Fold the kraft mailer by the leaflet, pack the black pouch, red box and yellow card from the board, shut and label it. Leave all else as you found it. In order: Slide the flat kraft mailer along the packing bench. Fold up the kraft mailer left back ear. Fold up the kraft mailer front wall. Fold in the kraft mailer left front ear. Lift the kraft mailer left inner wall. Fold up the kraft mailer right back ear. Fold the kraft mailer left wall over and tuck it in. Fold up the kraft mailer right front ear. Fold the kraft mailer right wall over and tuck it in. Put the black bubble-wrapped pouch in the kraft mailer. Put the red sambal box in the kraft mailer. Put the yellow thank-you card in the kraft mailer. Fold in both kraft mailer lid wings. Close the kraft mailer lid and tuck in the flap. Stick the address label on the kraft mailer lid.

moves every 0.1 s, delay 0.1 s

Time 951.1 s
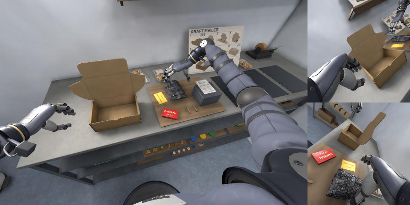C550 R532614388494600500401494486096t515475616i521619616m504620617r488620613l472614595e587580321 L418598313520589540494542409029t515476624i521432626m504431625r488430622l472428609e363554205 E484550

R502505515501491495500
R501501505
R502499500500500499500
hold
hold
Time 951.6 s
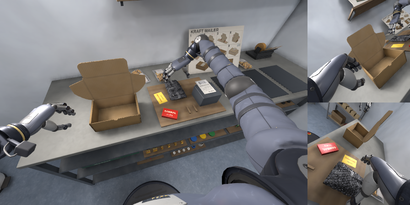C550 R533615393500600500403500475096t515475616i521619616m504620617r488620613l472614595e575574328 L418598313520589540493542409029t515476624i521432626m504431625r488430622l472428609e362554205 E484550

R500517497500501500500
R501532493500502500500
R502536495
R502532499
R500529500
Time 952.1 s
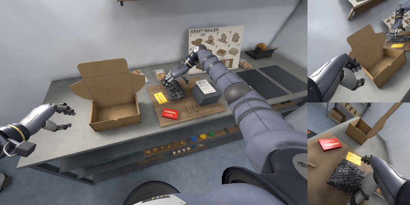C550 R533629391500600500403500477096t515475616i521619616m504620617r488620613l472614595e575581325 L418598313520589540493542409029t515476624i521432626m504431625r488430622l472428609e362554205 E484550

R499524500
R500513499
R500504499
hold
hold
